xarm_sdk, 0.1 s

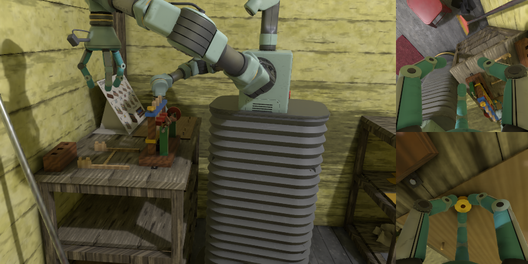R 527 -184 785, 0 0 -100, 66 -75 0, 23, tips 0 -18 146, 17 10 146, -18 11 146. L 429 480 1120, 0 0 -100, 99 17 0, 60, tips 0 38 147, 33 -19 147, -32 -19 146. Base. Camera -33 1277 1253, 23 -93 -29, -97 -25 3
right.set_servo_cartesian([527.4, -184.0, 785.0, -179.9, 0.1, 41.0])
right.set_gripper_position(136)
right.move_thumb(0.0, -17.6, 145.9)
right.move_index(17.3, 9.7, 145.8)
right.move_middle(-17.7, 10.7, 145.7)
left.set_servo_cartesian([428.9, 480.3, 1119.8, -179.9, 0.1, 99.7])
left.set_gripper_position(359)
left.move_thumb(0.0, 38.3, 146.7)
left.move_index(33.0, -19.3, 146.6)
left.move_middle(-32.4, -18.8, 146.4)
base.move(0.0, 0.0, 0.0)

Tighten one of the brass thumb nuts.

right.set_servo_cartesian([527.4, -183.5, 794.1, -179.9, 0.1, 41.0])
right.set_gripper_position(46)
right.move_thumb(0.0, -5.3, 140.0)
right.move_index(2.0, 0.8, 137.4)
right.move_middle(-2.6, 1.6, 137.7)
left.set_servo_cartesian([428.6, 472.3, 1118.4, -179.8, 0.1, 102.5])
left.set_gripper_position(336)
left.move_thumb(0.0, 34.2, 146.7)
left.move_index(29.6, -17.3, 146.6)
left.move_middle(-29.0, -16.8, 146.4)
